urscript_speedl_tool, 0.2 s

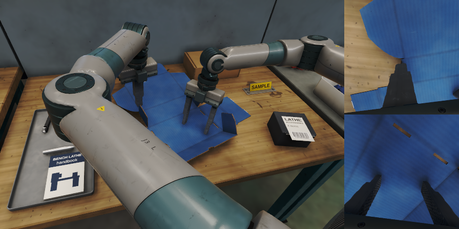R 121 595 573, -11 98 -18, 85 0 -52, 82. L -97 531 623, -1 100 3, 86 0 51, 0. Base. Camera 612, 4 69 73, 100 -5 0

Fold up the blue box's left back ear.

speedl(in_tool([-0.002, 0.000, 0.000, 0.00, 0.00, 0.00]), a=5) # right
rq_move(91) # right
speedl(in_tool([-0.108, -0.002, -0.046, 0.01, 0.45, 0.00]), a=5) # left
rq_move(254) # left
set_base([0.000, 0.000, 0.00])
